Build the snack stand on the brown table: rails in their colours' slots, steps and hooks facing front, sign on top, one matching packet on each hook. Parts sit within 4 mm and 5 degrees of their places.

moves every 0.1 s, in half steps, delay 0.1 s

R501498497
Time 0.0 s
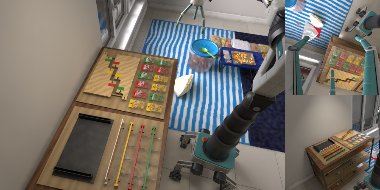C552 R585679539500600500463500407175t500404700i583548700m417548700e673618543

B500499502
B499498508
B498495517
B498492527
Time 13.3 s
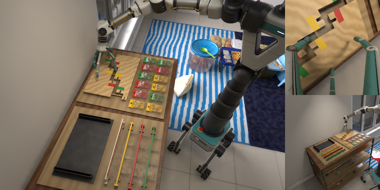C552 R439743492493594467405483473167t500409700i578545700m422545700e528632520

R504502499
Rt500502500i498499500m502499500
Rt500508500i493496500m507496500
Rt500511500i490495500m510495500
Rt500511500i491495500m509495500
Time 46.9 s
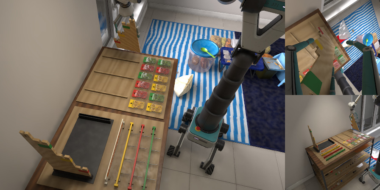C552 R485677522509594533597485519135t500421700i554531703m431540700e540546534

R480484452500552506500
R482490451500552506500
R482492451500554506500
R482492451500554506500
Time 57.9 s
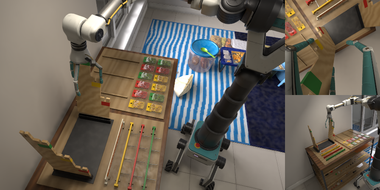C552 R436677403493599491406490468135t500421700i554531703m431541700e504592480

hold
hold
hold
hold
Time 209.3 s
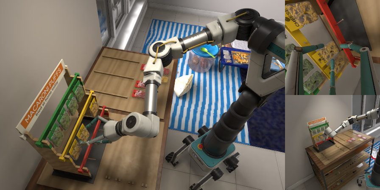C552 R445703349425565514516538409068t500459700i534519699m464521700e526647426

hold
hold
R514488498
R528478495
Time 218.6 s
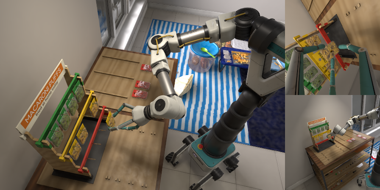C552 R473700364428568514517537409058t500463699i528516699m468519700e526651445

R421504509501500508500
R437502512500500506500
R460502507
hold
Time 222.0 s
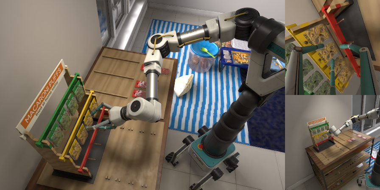C552 R448704367424564514515539409066t500459699i532518699m465520700e526650445

hold
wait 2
R514488498e497492503
R530476495
R555462488
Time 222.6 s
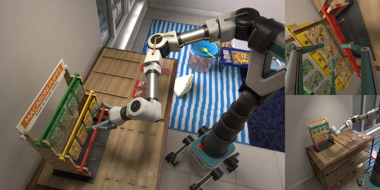C552 R448703367424564514515539409069t500459699i535520699m465521700e526650445

R581454484
R608466482499500496500
R625486483499500490500t500497500i503502501m497501500
R626508499497500478500e504514513
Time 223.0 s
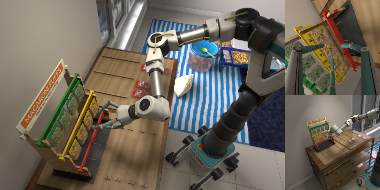C552 R459698365424564514515538409069t500459699i535520699m465521700e525649445

R616516519493500466500e504510532
R586516544492502456500e502498558
R560514561491502452500
R537512570490502451500
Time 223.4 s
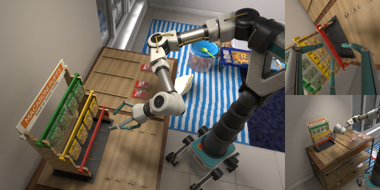C552 R477700366434574512521533408074t500456699i538522700m462521700e526651449

R524512574490502449500
R519512578490502449500
R518514582490500449500
R521514584490500449500
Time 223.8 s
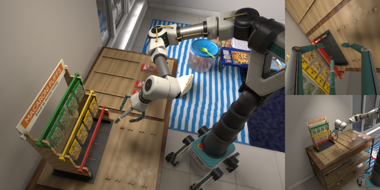C552 R483704378457590508527522406075t500456699i538522700m462521700e527648462

R522516587490500449500
R523516589490502449500
R523520596490502449500
R524520600490502449500
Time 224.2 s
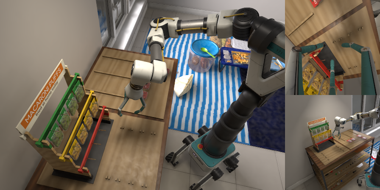C552 R488708391483598503531508405075t500456699i538522700m462521700e529645475

R525522603490500449500
R529524608488500449500
R529526615488500449500
R533528622488502449500
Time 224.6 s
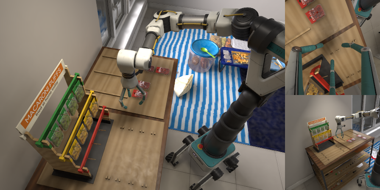C552 R493711406511599497531494405075t500456699i538522700m462521700e533642487

R534530630490502451500
R537534635491502452500
R538538637492500456500
R537550627492500463500
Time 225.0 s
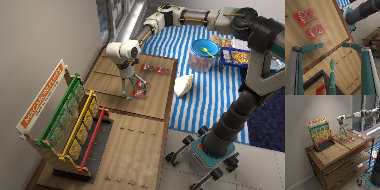C552 R500716426537593492527481406075t500456699i538522700m462521700e538639497

R534564611495500470500
R526582580495500478500e508516504
R519592553498500486500
R511586528
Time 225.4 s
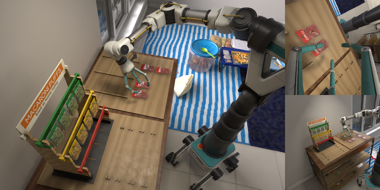C552 R506725444553584488522472407075t500456699i538522700m462521700e542639502

R508570512
R506542504
R504520501
hold
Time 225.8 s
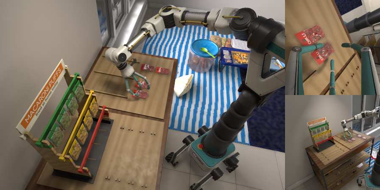C552 R507737448556582487521471407075t500456699i538522700m462521700e541643500

hold
hold
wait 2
R503512497
R503526497502500499500t500503500i497499500m503499500
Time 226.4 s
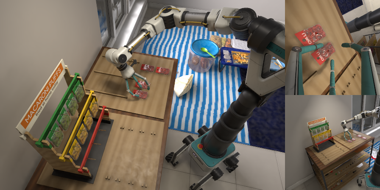C552 R507738448556582487522471407075t500456699i538522700m462521700e541644499

R503538497t500505500i495497500m505498500
R501540497t500505500
R502528499t500505500i495497500m505497500
Rt500505500i496498500m504497500
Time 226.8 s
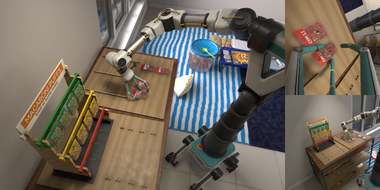C552 R507744447556582488521472407065t500461699i533519700m466520700e541646497

Rt500503500i496498499m504497499
hold
hold
R504482499
R504462499
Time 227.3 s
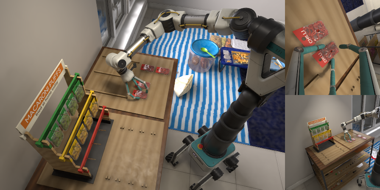C552 R507745447556582488521472406059t500463700i529517699m469519699e541647496

R503422497
R503394489501500504500
R498386461502500512500
R496402430505500522500m501497500
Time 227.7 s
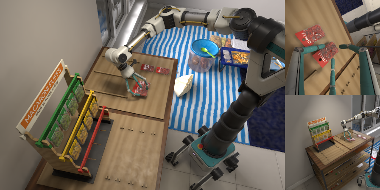C552 R507734447555583488522472406059t500462700i529517699m469519699e541644499

R492432397507500534500
R491462381509500541500
R492482377509498548500t500504499i498499500m504496499
R493492380510498551500e486510475
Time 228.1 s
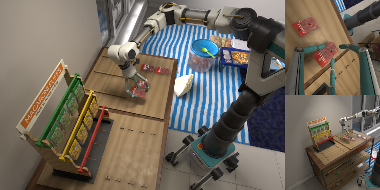C552 R504725432540591492526480405059t500463700i529517699m468519700e541639501

R495496388508498552500
R495496394508500552500
R498496402508500552500
R498496408508500552500
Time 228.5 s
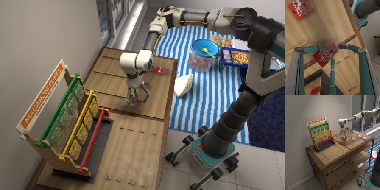C552 R501725415513599498531494405057t500464699i527516699m468519699e538642496

R499498412510498551500
R500498416510498551500
R501500420510498551500
R500500422508498552500
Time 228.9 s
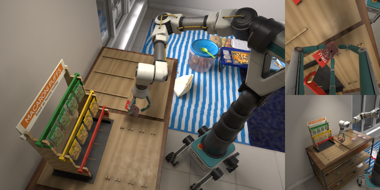C552 R498725402486599503531508405057t500464699i527516699m468519699e536648488

R501502424508500552500
R502502428509500554500
R503502430511500553500
R501502432511498553500
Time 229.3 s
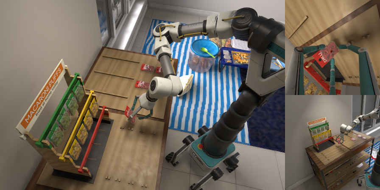C552 R496726391459591508528521406057t500464699i527516699m468519699e534656477

R496504436511498553500
R485506442510498551500
R462510453508500546500
R436512470506500538500
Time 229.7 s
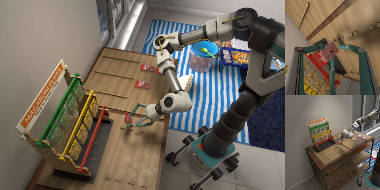C552 R493726381436576512521533408057t500464699i527516699m468519699e534664464

R419512488504502526500e495498478
R413512503501502516500e492488494
R423510510501502510500
R437506512
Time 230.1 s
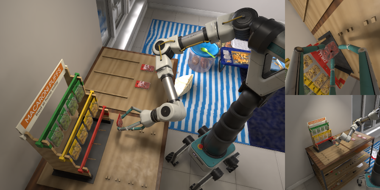C552 R480727379426566515515538409057t500464699i527516699m468519699e534666458

R461504508
R480500504
hold
hold
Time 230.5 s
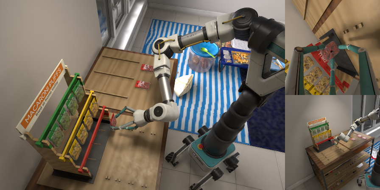C552 R473728380425564515514538409057t500464699i527516699m468519699e533664458

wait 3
R492498502
R482500504500502500500
R470502505
R464504505
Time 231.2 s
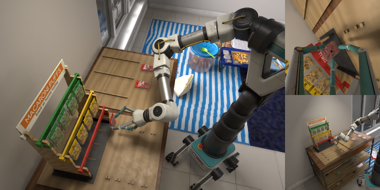C552 R472729381425564516514538409057t500464699i527516699m468519699e533664458

R464506505
R466506507
R477508505
R487508504
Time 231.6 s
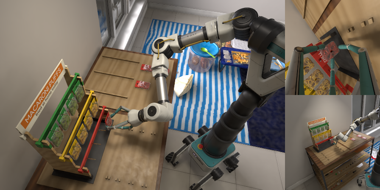C552 R466730382425564516513538408057t500464699i527516699m468519699e533664458

R496506501
hold
hold
R504498499
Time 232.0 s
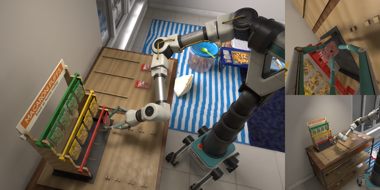C552 R464731382425564516513538408057t500464699i527516699m468519699e533664458

hold
hold
hold
Rt500501500m502498500
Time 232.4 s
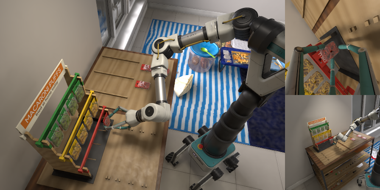C552 R464731382425564516513538408057t500464699i527516699m468519699e533664458

Rt500501500m501500500
Rt500499500i501501500m499501500
Rt500498500i502501500m498501500
Rt500497500i503502500m498501500
hold
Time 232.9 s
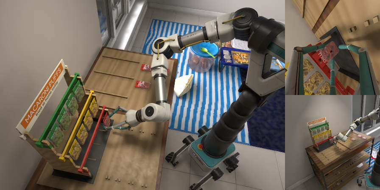C552 R464731382425564516513538408060t500462699i528517699m467520699e533664458

Rt500499500i504502500
Ri504502500
Rm500499500
hold
